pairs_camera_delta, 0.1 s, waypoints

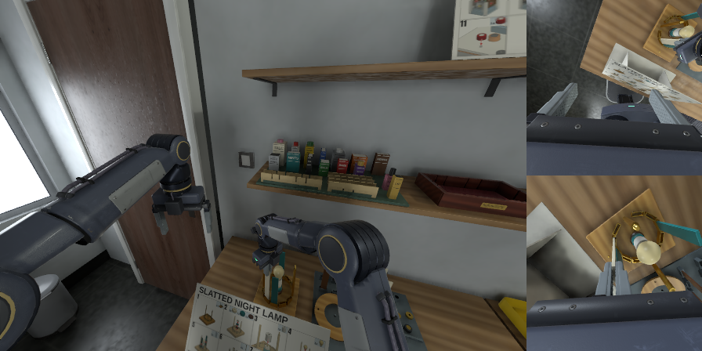R 17 371 682, 0 91 41, 74 -27 61, 4. L -210 146 484, 0 91 41, 100 -2 5, 110. Base. Camera 1593, 0 -91 -41

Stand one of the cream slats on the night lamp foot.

R: position x=-1 y=+6 z=+2 rotation rx=+0.2 ry=+0.3 rz=+0.0 grip=-4 | L: position x=+0 y=+0 z=+0 rotation rx=+0.1 ry=+0.0 rz=+0.0 | base forward=+0 left=+0 turn_left=+0.0
